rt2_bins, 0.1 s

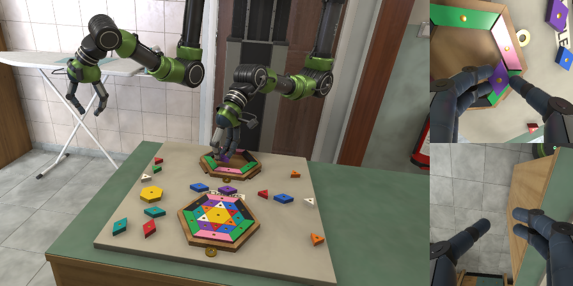R 394 -478 979, 0 0 -100, -23 97 0, 27, tips 0 -23 145, 12 22 147, -12 22 147. L 430 -62 900, 16 -10 -98, 85 -49 18, 19, tips 0 18 145, 12 -18 147, -12 -18 146. Base. Camera 1164 7 1307, -89 -11 -45, -15 99 5

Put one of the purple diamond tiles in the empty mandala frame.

0 128 128 128 128 128 128 200 128 128 128 128 128 128 128 128 128 128 128 128 128 128 128 245 128 128 128 128 128 128 128 128 128 128 128 128
